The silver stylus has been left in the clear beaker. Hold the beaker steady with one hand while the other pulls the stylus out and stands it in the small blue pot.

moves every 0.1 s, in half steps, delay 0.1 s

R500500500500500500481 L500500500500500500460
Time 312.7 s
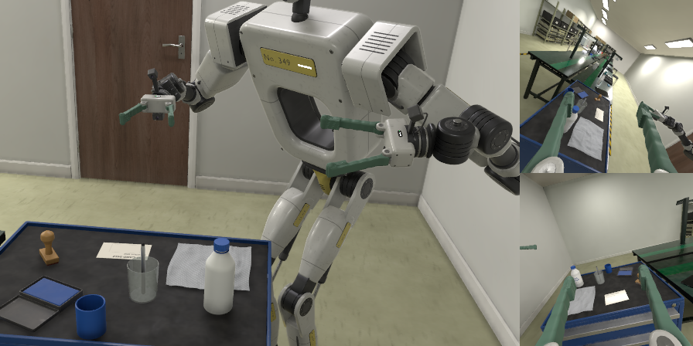C522 R427607598495507400400506505124e447623747 L538581498401512502497457590124e664603546

R503506489503500500500 L489506499500500500460
R507516469504498502500 L472516501500500500460
R510530445507496502500 L448530502500500500460
R514544423511494501500 L426542499500500500460
R517550412515494502500 L414550500499500499460
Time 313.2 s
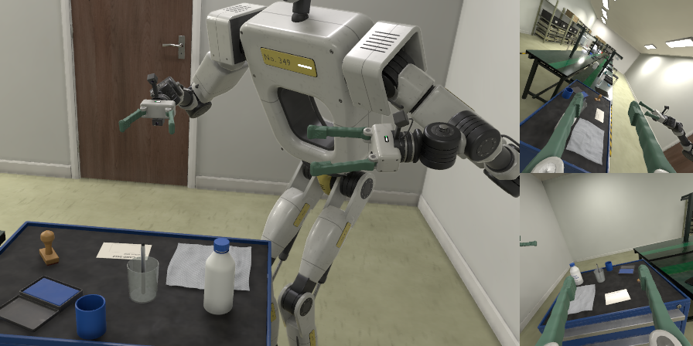C522 R429612590497511401400505503121e445627740 L529586498401512502497457590084e662604543

R519552407515494502500 L408554500499500496463
R518548416515494502500 L415550501496498490500
R518542427513494502500 L428544501492498483500
R514538436513494502500 L438540503491500478500
R513532445510496502500 L448536502492500480500
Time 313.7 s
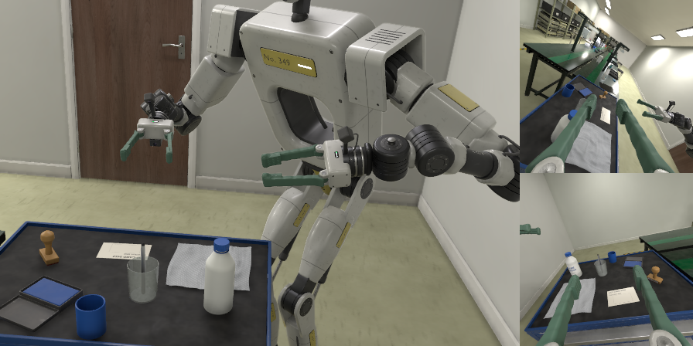C522 R433624567502523403400503498105e438637714 L507599498402521502493461592040e654599526

R509524457507498502500 L459528499494500484500
R506520465506498500500 L466524498494500487500e470462455
R507518466506498500500 L469522498494498487500e466484463
R507520466506498500500 L469522498495498486500e455518471
R507522464507498502500 L465524500495500486500e440544476
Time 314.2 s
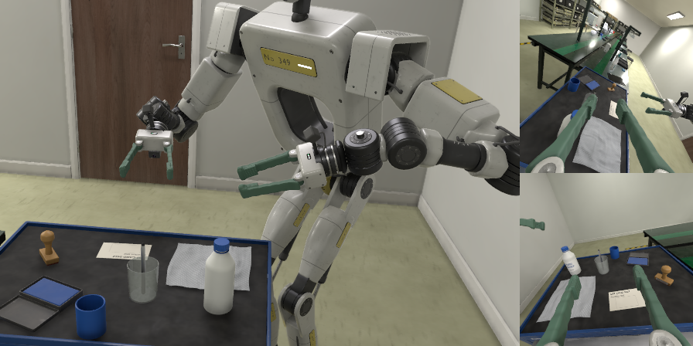C522 R436631556504529404400502496105e436639701 L497606498406535500488468594040e644589511

R509524457508496500500 L459528499494500484500e425554476
R510528451508496500500 L453532499494500484500e415548475
R510530448508496500500 L452532500494500481500e414532470
R511534444510496502500 L446538500491500478500
R513538434510496502500 L438542500491500476500
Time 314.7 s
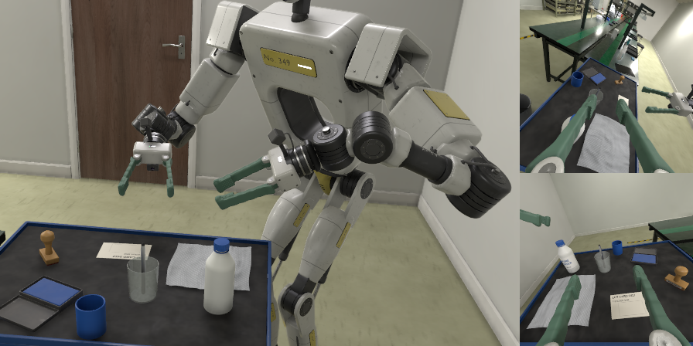C522 R438638543507536407400501493105e436640687 L485614498413549497484476596040e624601505

R514544426513496502500 L431550498491500473500
R515548416513494502500e509490411 L424558496489500470500
R517552412514494504500e512486406 L419564497486502467500
R518552413515494502500e510480404 L422564498486500467500e369466478
R514548420513496502500 L434560495487500471500e392454482
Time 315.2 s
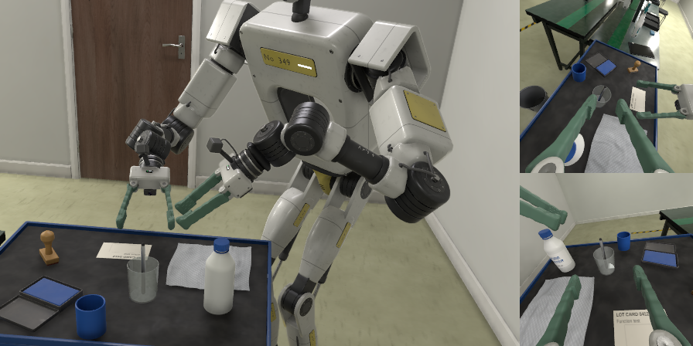C522 R443651521511547412401500488105e437638665 L464630498429570492480491598040e590604498

R512538438510498502500 L452548492490500477500e420462489
R509526459507498502500 L472536496494498484500e446472495
R504510483 L487516498e476484497
R502502496501500501500 L497504500
R500502503
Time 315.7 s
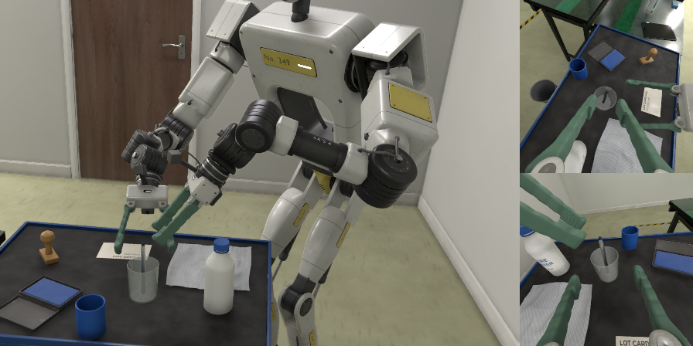C522 R445658509513553416401500485105e439633649 L455640496440579487479500598040e571595495

hold
hold
R502508487 L494506500
R504518472 L489512497
R507528454 L483522496
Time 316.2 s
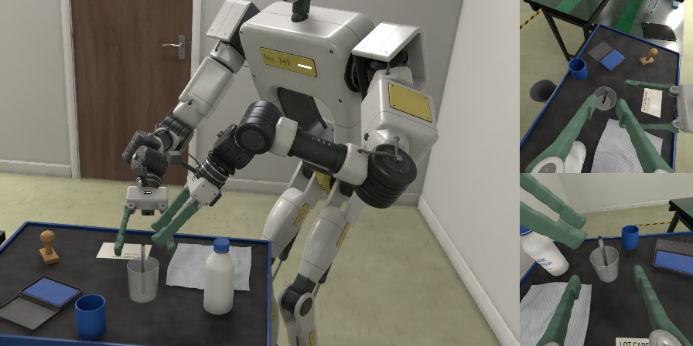C522 R445660507513553416401500485105e439633648 L454640496440579487479500598040e571595495

R509536441 L479528495
R510538440 L475534493
R507532448500500500476 L473534494500502500492
R505522463 L479528498
R502512479500500500460 L485520498499500501482
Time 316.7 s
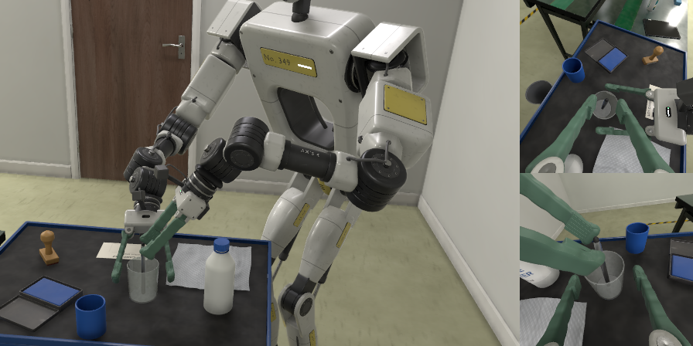C522 R447668493513553416401500484103e444627635 L448648495440579488480500598038e567598497

R503506492500502500462 L489514497
R500502497 L493510498
R500502500500500500500
hold
L500500500
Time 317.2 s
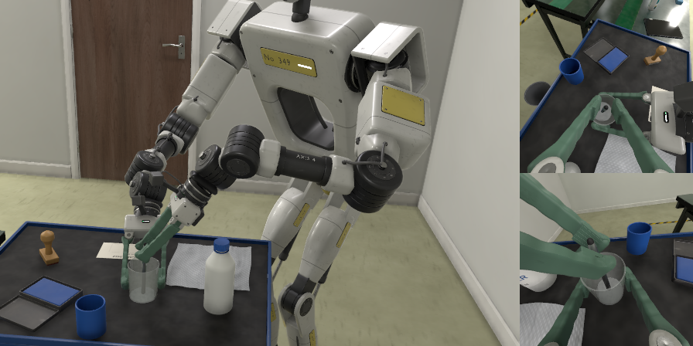C522 R448670491513553416401500485062e445626632 L446651494440579487480500598022e565600498

L500500500500500500485
hold
hold
hold
R500500500
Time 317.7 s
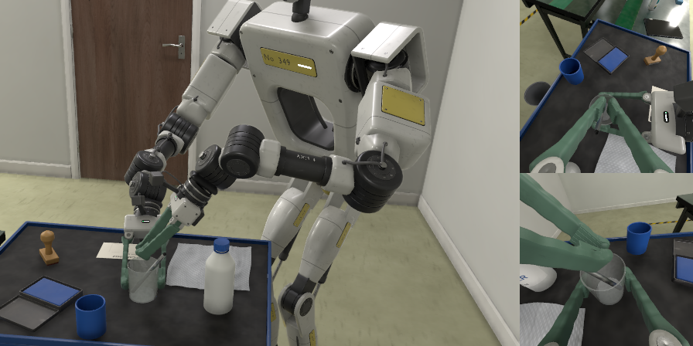C522 R448670491513553416401500485062e445626632 L446651494440579487480500598003e566600498

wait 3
L506494500504492504537
L511486501507484507500
L518480502508476512500
L520476504509472516500
R500500500 L522476504510470518500
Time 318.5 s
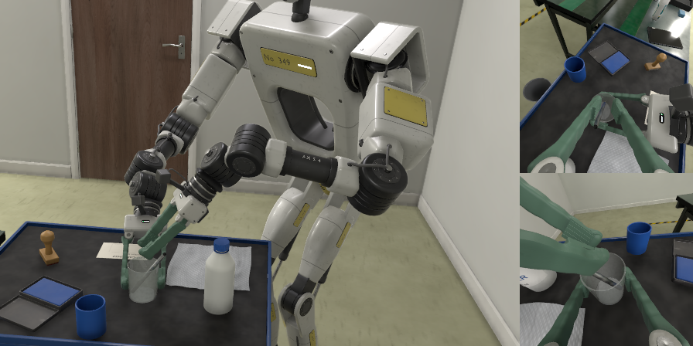C522 R448670491513553416401500485062e445626632 L448648495437576484469495595028e569602498

L524474505510468518500
L525476504511468515500
L525478507511468515500
L525480507509470516500
L526482508509470516500
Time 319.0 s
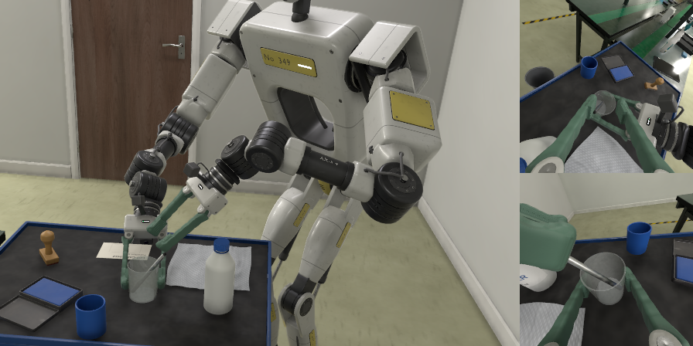C522 R448670491513553416401500485062e445626632 L455642496433568471445480581040e578607500

L528484510512468516500
L529486511512468516500
L529494514509470516500
L526500514509470516500
L519512512509468516500
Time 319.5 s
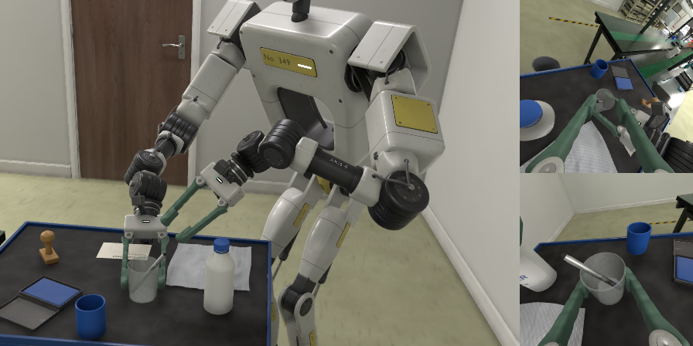C522 R448670491513553416401500485062e445626632 L462638499433561458429462559040e583612503

L508524509509468516500
L497532500509472513500e508478485
L489532488508476512492e495454467
L477536478505484509500
L465546467503494503482
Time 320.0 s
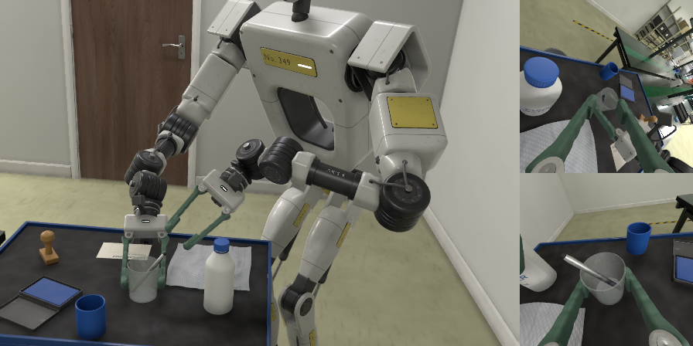C522 R448670491513553416401500485062e445626632 L464644500438557446422448535040e584611502

L463538466
L473526476
L484512488
hold
L500500500
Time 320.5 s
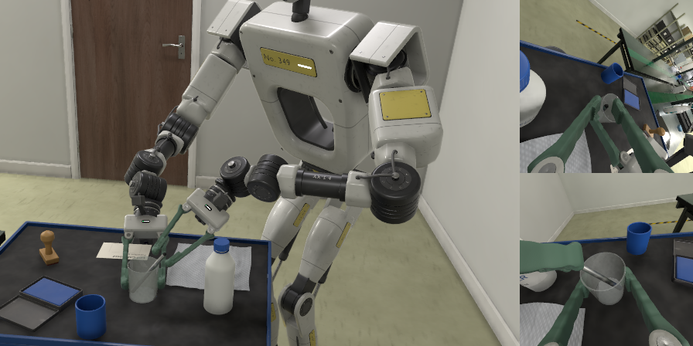C522 R448670491513553416401500485062e445626632 L456653493439557445422447532022e579605499

L501498501499500501484
L500500500
hold
hold
hold
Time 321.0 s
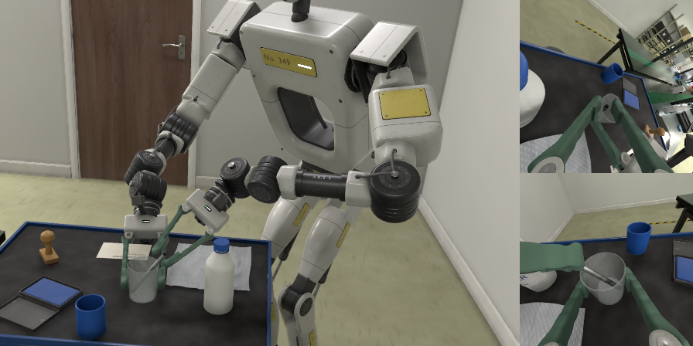C522 R448670491513553416401500485062e445626632 L456653493439556444422447532015e579605498

hold
hold
hold
L508482500500504497500
L515464502497508494500
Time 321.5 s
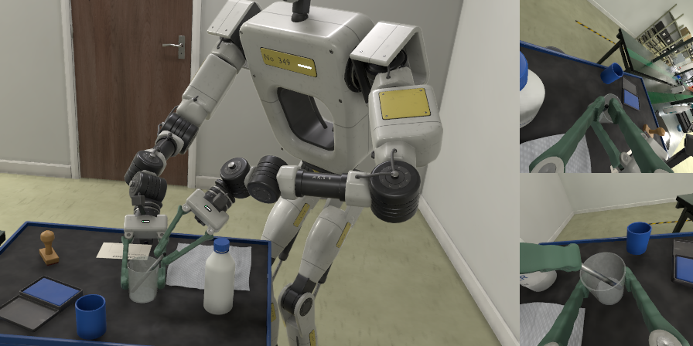C522 R448670491513553416401500485062e445626632 L456652493439556444422447533008e579605498

L514454501495510491500
L508452500493510490500
L506452500493510490500
L504452499493510490500
L497450497494512487500
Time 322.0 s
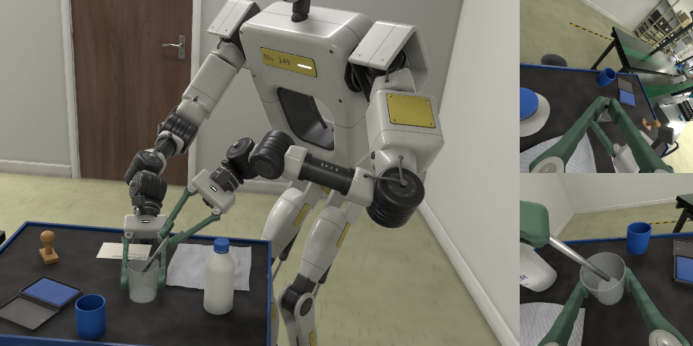C522 R448670491513553416401500485062e445626632 L459640493438558448422455543008e580609501

L492450494494512487500
L486450494492512488500e435468494
L481452491492512488500e445424469
L465456467491514484500e458398454
L445462439488520478500e468390456
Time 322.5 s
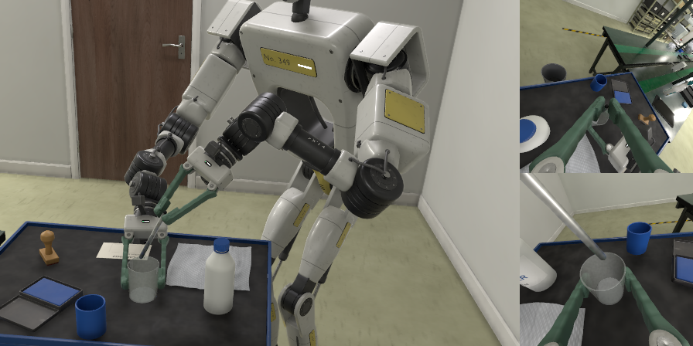C522 R448670491513553416401500485062e445626632 L456626491438561451423467555008e567605500

L433476423487524477500e470414473
L427492420487526477500
L429510424487528477500
L431516427486526478500
L446524446488520484500
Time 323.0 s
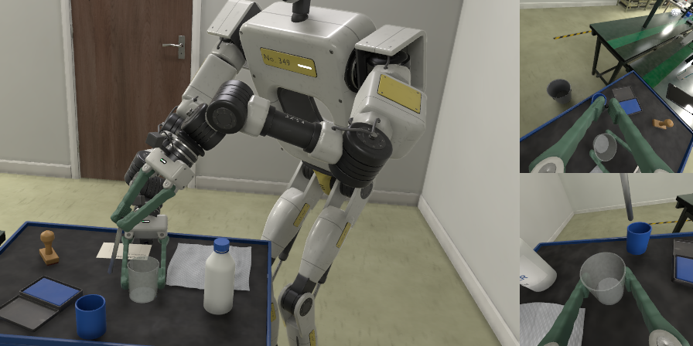C522 R448670491513553416401500485062e445626632 L438623471442569456433491574008e557585495

L465528467491514490500
L482520484493508495500
L495506494497504500500
hold
hold
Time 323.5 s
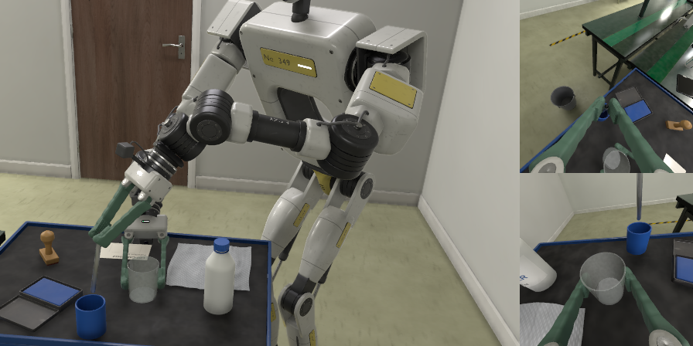C522 R448670491513553416401500485062e445626632 L431627465444571458440500580008e550581496

hold
hold
L500516500
L500534500
L500556500499498501500
L501568501
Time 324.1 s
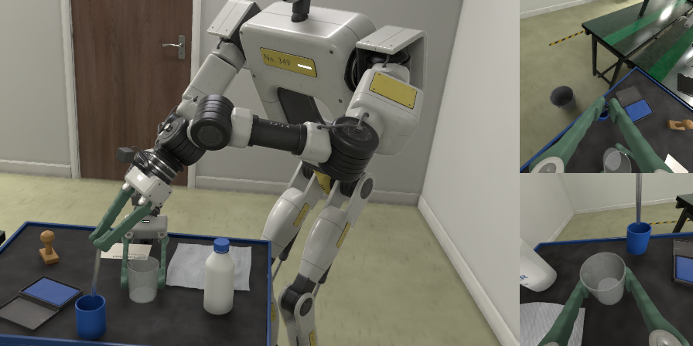C522 R448670491513553416401500485062e445626632 L431631465443571458440500580008e550583497

L506572503497500500500
L506560503
L506542503
L503526503
L501512501
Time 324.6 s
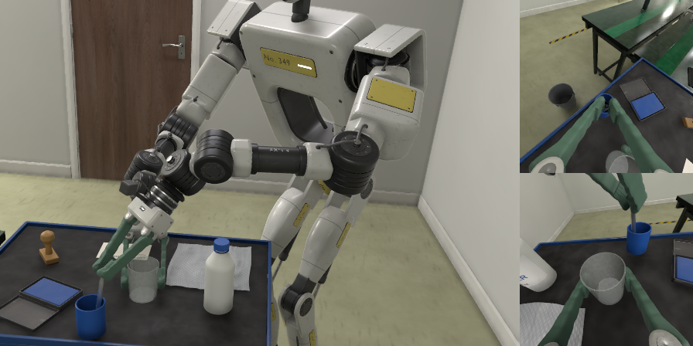C522 R448670491513553416401500485062e445626632 L432647465444570456439501580008e553591498

hold
L500500500
hold
L500500500500500500522
hold
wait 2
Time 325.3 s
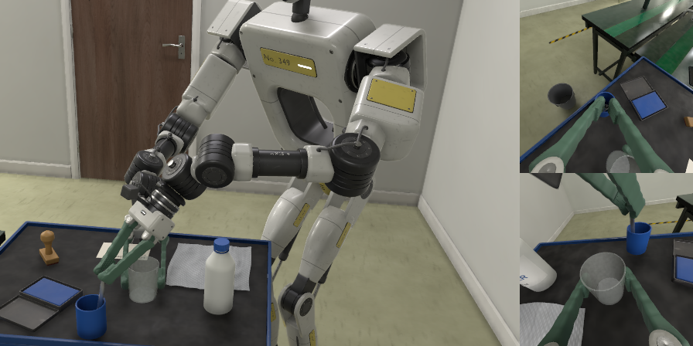C522 R448670491513553416401500485062e445626632 L433649466443570456440501580009e553591498

hold
hold
R500500500500500500540 L501498501500500500510
R500500500500500500540 L507490507
R500500500500500500540 L518478514
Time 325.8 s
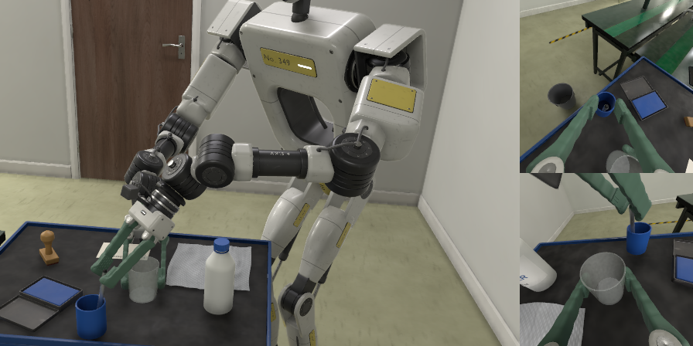C522 R448670491513553416401500485062e445626632 L433649466443570456440501580037e554591498

R500500500500500500535 L530462521
R500498503 L540448529
R496488517 L544436533
R494478535 L545432535
R490462558e483528556 L541432533
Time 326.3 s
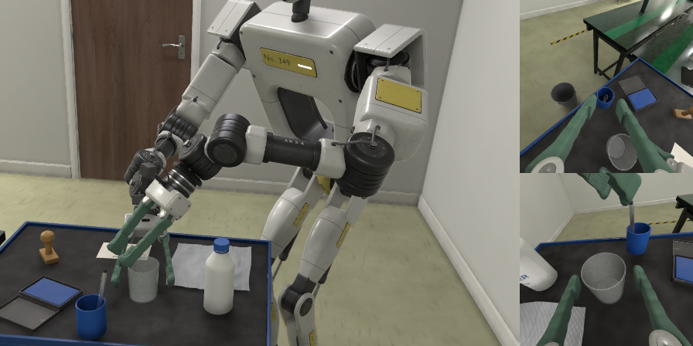C522 R447669493513553416401500485105e444627634 L441637472443569456440501580040e560589495

R489448575 L537436529
R488440579 L527448521
R489440575 L518466514e499468490
R490450558 L510484505e499472493
R494464538
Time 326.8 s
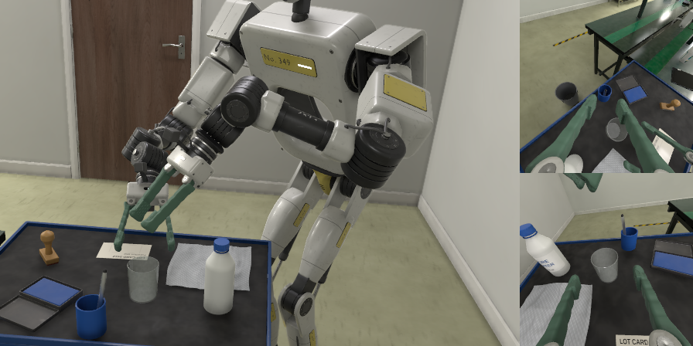C522 R445655511512553416401500485105e438633650 L450623479443569456440501580040e563583492

R498482518 L500500500
R501494504
hold
hold
R500500500
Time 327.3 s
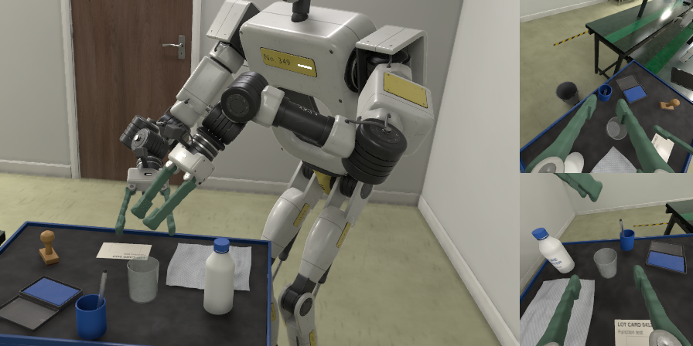C522 R444650516513553416401500485105e435633654 L450622479443570456440501580040e563581492

hold
hold
hold
hold
hold
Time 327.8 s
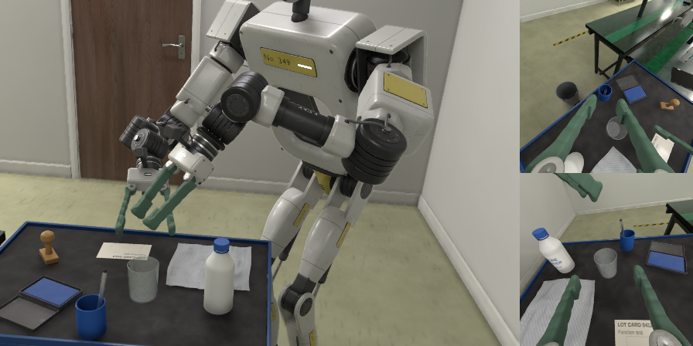C522 R444650516513553416401500485105e435633654 L450622479443570456440501580040e562581492

hold
hold
hold
hold
hold
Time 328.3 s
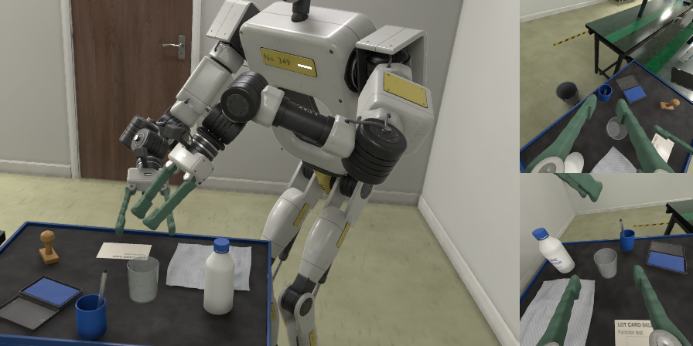C522 R444650516513553416401500485105e435633654 L450622479443570456440501580040e562581492

done
